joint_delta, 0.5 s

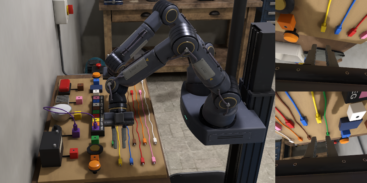R joints -43 55 -26 84 -35 76 -44, 495 -146 96, -1 -67 -75, 100 -7 6, 21. L joints -4 37 -6 95 -65 69 -48, 499 370 96, 0 66 -75, -100 -6 -5, 21. Torso joints 505. Camera 539 1444 913, -9 -87 -48, -100 10 0

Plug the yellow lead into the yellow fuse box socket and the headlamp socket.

R489558494483468532488500 L479547486514434532536500
